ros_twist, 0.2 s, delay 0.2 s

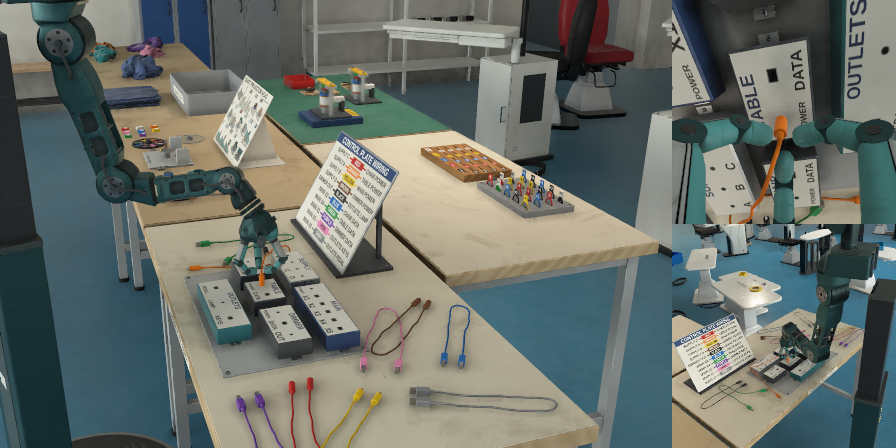R 397 -265 900, 0 -1 -100, -56 83 0, 21, tips 0 -20 136, 15 9 136, -16 9 136. Base. Camera -504 -1805 1744, 55 75 -37, 81 -59 0

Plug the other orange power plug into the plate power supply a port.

twist: {linear: {x: 0.002, y: 0.007, z: 0.156}, angular: {x: 0.00, y: 0.00, z: 0.00}}
gripper: {position: 0.027}
thumb: {thumb_x: 0.000, thumb_y: 0.005, thumb_z: -0.003}
index: {index_x: 0.000, index_y: 0.000, index_z: 0.000}
middle: {middle_x: 0.000, middle_y: 0.000, middle_z: 0.000}
cmd_vel: {linear: {x: 0.000, y: 0.000}, angular: {z: 0.00}}
